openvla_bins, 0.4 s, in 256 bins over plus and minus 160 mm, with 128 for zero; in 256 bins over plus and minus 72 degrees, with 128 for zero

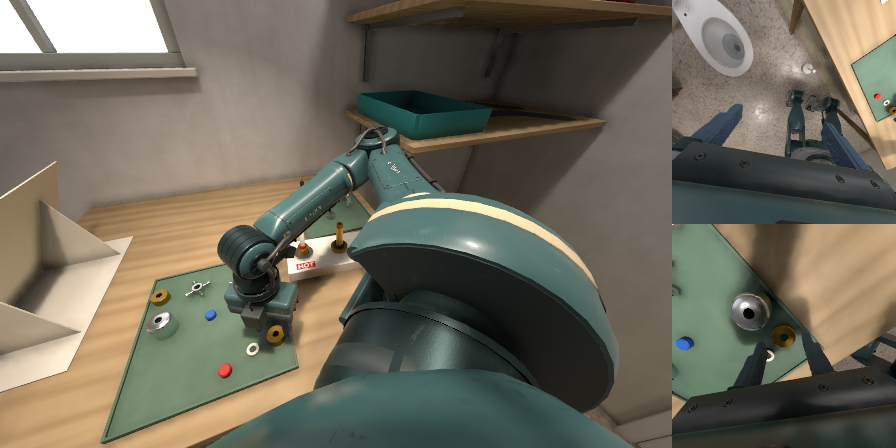R -124 203 443, 0 79 62, 99 10 -13, 49. L -380 233 -65, 0 79 61, 49 -53 69, 110. Base. Head -61 38. Camera 1306, 0 -79 -61

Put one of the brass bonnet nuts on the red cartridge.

128 144 141 128 128 128 113 128 128 128 128 128 128 255 128 128 128 128 128
